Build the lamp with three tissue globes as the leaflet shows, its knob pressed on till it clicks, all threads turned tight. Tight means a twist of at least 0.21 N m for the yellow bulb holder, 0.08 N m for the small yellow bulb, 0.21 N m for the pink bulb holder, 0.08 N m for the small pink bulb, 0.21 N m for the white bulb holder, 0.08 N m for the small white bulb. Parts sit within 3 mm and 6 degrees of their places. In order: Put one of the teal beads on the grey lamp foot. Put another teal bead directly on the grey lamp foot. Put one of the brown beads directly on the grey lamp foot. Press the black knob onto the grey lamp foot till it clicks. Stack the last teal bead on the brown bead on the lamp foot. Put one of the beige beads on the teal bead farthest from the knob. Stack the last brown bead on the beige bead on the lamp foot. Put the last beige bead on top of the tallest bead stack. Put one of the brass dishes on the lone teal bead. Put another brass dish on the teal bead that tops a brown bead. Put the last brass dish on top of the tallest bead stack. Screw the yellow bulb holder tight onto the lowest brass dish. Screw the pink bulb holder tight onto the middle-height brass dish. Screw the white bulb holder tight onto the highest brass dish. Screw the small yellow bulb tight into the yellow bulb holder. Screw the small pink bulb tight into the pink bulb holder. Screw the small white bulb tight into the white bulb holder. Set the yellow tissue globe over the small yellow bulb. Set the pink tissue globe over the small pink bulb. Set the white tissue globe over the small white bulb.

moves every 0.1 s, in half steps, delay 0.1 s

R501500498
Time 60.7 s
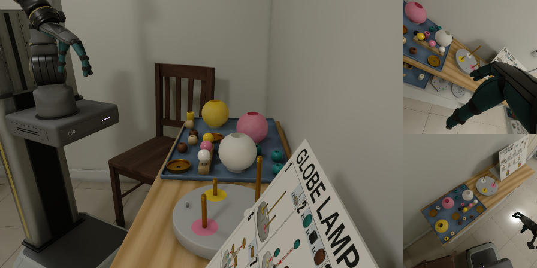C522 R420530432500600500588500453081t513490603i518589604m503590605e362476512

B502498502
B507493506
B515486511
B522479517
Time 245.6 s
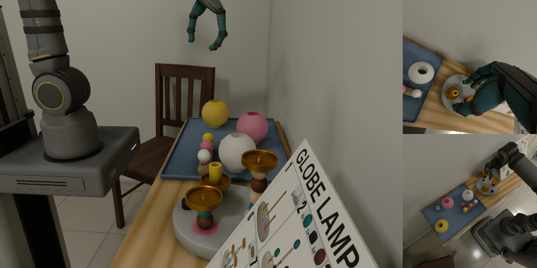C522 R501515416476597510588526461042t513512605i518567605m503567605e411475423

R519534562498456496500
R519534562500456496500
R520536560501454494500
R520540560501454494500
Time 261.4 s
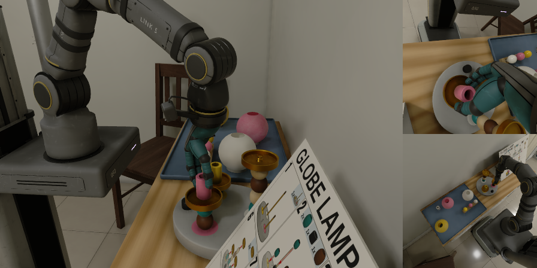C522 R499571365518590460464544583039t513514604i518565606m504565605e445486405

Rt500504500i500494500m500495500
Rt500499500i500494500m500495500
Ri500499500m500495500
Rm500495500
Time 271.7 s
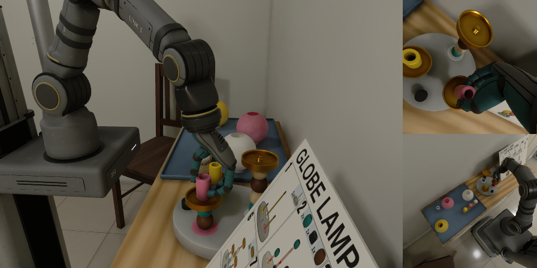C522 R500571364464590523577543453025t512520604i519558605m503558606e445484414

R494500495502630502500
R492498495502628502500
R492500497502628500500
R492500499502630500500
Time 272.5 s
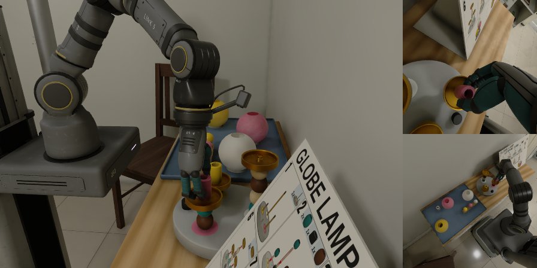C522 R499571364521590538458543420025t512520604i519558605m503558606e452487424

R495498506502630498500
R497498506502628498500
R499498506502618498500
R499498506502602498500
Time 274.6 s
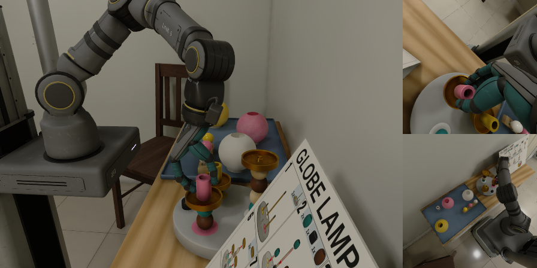C522 R499571365543590493411543515029t513518604i518560605m503559606e461494429

R501498494500416500500t500494500i499507500m500507500
R503500492500392500500m501505500
R505500490500378500500t499497500i500503500
R505500490500372500500
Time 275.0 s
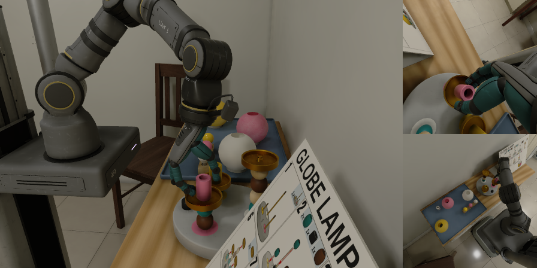C522 R499571365542590511413543477039t513514604i518566605m503565606e458492428

R507498493500372500500i500499500
R509498495500372500500
R510498497500372500500
R510500499500370498500
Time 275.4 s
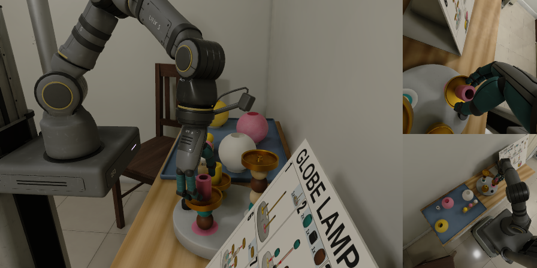C522 R500571364517590540463544418041t513513604i518566605m504566606e451486423

R508500501500370498500
R508500503500372500500
R508498503498372500500
R508498505498372500500
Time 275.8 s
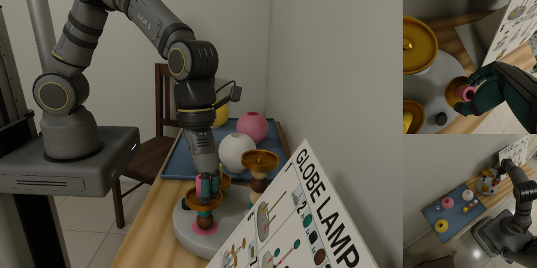C522 R500571365483590541534544417041t513513604i518566605m504566606e447484417

R506500505500370500500
R505500507500370500500
R503500506502372500500e499504476
R501498508500372500500
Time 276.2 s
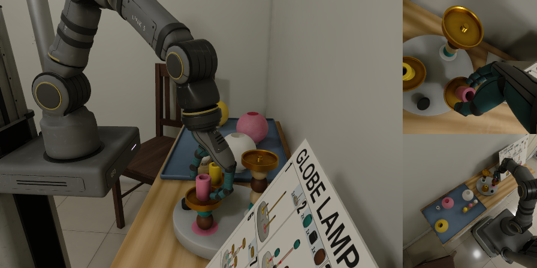C522 R501571365459590516583544466041t513513604i518566605m504566606e445484412

R497500508502372500500
R497500508500370500500
R495500508500370500500
R493500505500370500500
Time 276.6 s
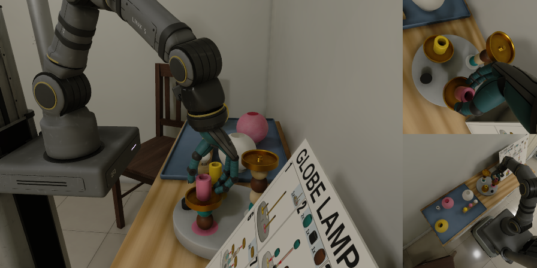C522 R500571366460590482582544536041t513513604i518566605m504566606e445485408

R493500505502372500500
R492500503502372500500
R492500501500372500500
R492500499500372500500
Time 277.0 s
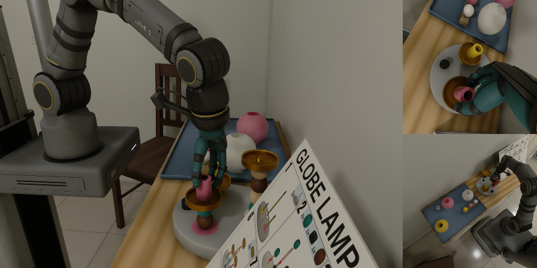C522 R500571366481590461540543581041t513513604i518566605m504566606e445485405

R492498497500382500500
R494498497500398502500
R496500498500434500500
R500500498500468500500
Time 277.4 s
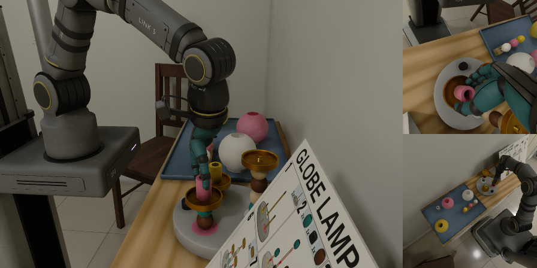C522 R499571365515590459470543585041t513513604i518566605m504566606e445486404

hold
hold
R500500500
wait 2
R500500500
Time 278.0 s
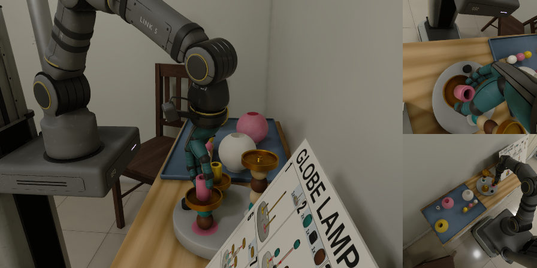C522 R499571365518590461464543582041t513513604i518566605m504566606e445486404

hold
R500502500
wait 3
Rt500503500i500497500m500496500
R500498498t500505500i500495500m500494500
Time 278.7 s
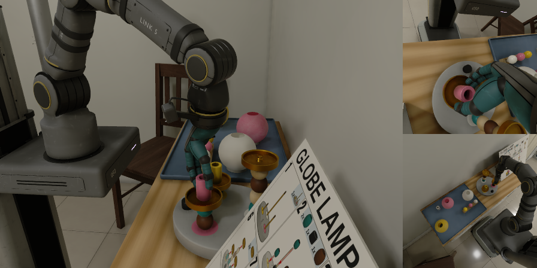C522 R499571365518590460464543582039t513513604i518565606m504565606e445486404

Rt500505500i500495500m500494500
Rt500505500i500494500m500494500
Rt500504500i500494500m500494500
R500500500t500499500i500499500m500496500
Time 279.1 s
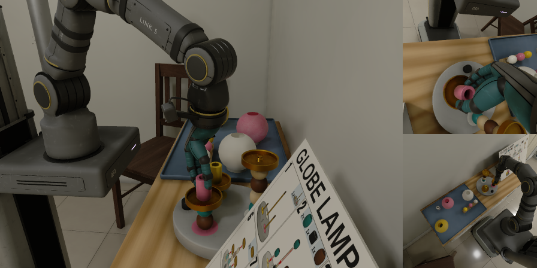C522 R499571365518590461464543582029t513518605i518560606m504558606e445486404

Rt501508498i500494498m500496498
Rt502518495i500489497m500494497
Rt501519495
R500500500498504500500i499490497m500492497
R502500500498524500500i499489497
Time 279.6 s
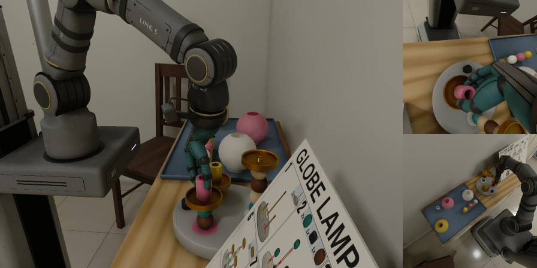C522 R499571365517590461464543583026t513519604i518558605m503558606e445486404

R504500500498550500500t501518495
R508500501500584500500t502521494i499487497m501491497
R508500499500610500500t502523493i499486496m501490497
R510500497498624500500e504498515
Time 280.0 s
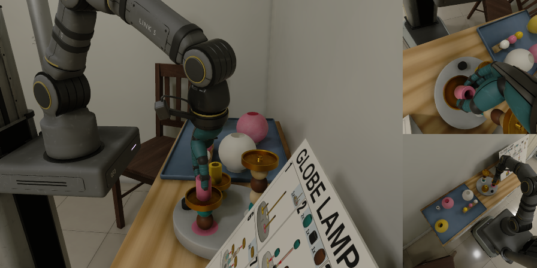C522 R499571365503590457494543590026t512519604i518557605m503558605e445486404

R508500497498628500500
R509500495498628500500m500489496
R507500493498628500500
R507500491498628500500
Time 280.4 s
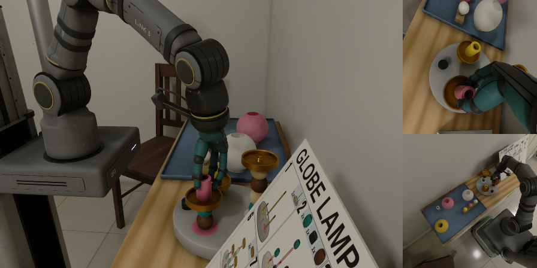C522 R500571365471590468560543568026t512520604i517557605m503558606e446486406

R505500490498630500500
R503500490500630502500
R501500488500628502500
R499498490500628502500
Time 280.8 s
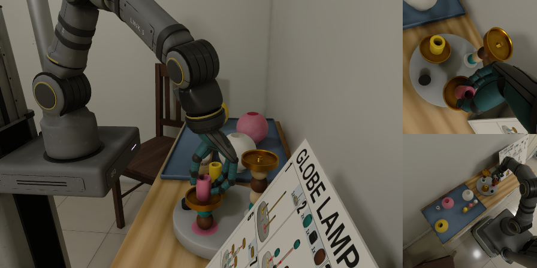C522 R500571365457590499590543504025t513520604i517557605m503558605e445484409

R497498490500628502500
R495500491500630502500
R493500491500630502500
R491500493500630502500e518506538
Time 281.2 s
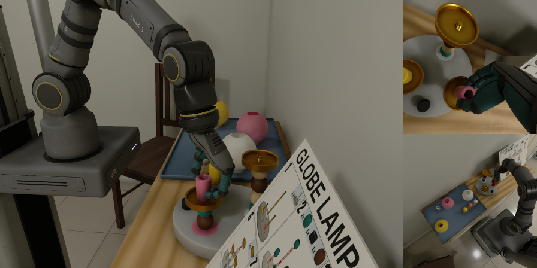C522 R500571364469590530566543438025t513520604i517557605m503558605e445484413

R490500495502630502500
R490498497502628500500
R490498499502628500500
R490498501502630500500
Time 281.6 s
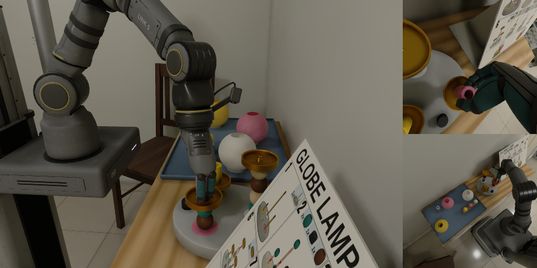C522 R500571364504590543493543410025t513520604i517557605m503558605e449485421

R492500503502630502500
R491500505502630500500
R493498507502628500500
R495498508502628500500e536530522
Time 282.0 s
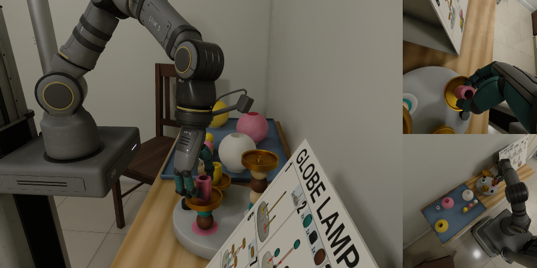C522 R499571364534590527430543443025t513520604i517557605m503558605e455489426

R497498508502626500500e534532518
R497498508502618498500e529528513
R499498508500602498500
R499498506500566498500
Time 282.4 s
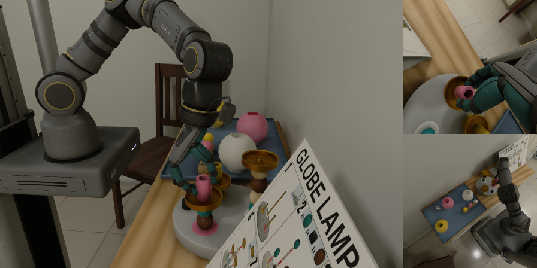C522 R499571365543590497410543504025t513520604i517557605m503558605e461495429

R500498502500532498500
hold
R500498500t500523493
hold
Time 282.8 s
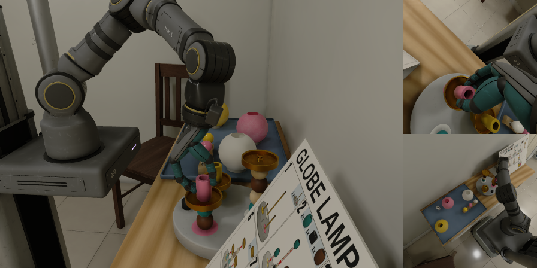C522 R499572365542590492411543517026t513519604i518557605m503558605e462496429

Rt500518495i500489497m501492497
Rt500506499i500496499m500497499
Rt500499500i500501500m500501500
Rt500499500
R500500500500496498500t500499500i500501500m500502500
R500500498500474498500t500498500i500502500m500503500
R500500496500446500500t500495500i499505500m500507500
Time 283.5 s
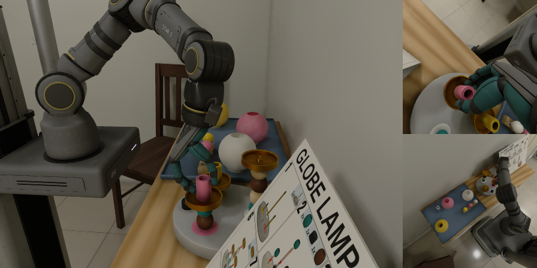C522 R499571365543590492411543516030t513517604i518560605m503559606e461495429

R501500494500412500500t500494500i500507500
R503498490500388500500t500497500i500504500m501504500
R505498490500372500500
R507498493500366500500
